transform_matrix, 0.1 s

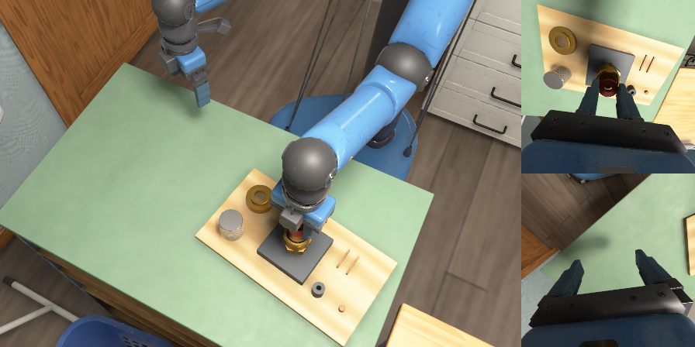R 544 -39 121, 0 0 -100, 0 100 0, 94. L 561 357 135, 0 0 -100, -34 94 0, 33. Camera 813 594 957, -28 -39 -88, -81 59 0
right matrix: -1.000 0.000 0.000 0.544 0.000 1.000 0.000 -0.039 0.000 0.000 -1.000 0.121; gripper: 0.094
left matrix: -0.939 -0.344 0.001 0.561 -0.344 0.939 -0.001 0.357 -0.001 -0.002 -1.000 0.135; gripper: 0.033

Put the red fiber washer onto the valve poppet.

right matrix: -1.000 0.001 0.000 0.544 0.001 1.000 0.000 -0.039 0.000 0.000 -1.000 0.121
left matrix: -0.939 -0.343 0.002 0.561 -0.343 0.939 -0.001 0.357 -0.002 -0.001 -1.000 0.129; gripper: 0.027
